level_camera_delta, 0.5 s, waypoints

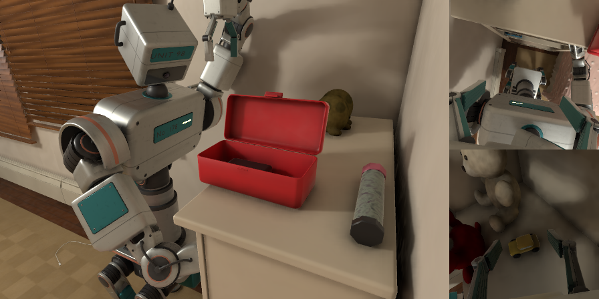R 291 583 715, 60 64 48, 63 -1 -77, 96. L -8 63 888, 0 100 0, -49 0 -87, 144. Camera 635, -2 38 92, 100 5 0

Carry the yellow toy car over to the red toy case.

R501528503500500500500 L500500500
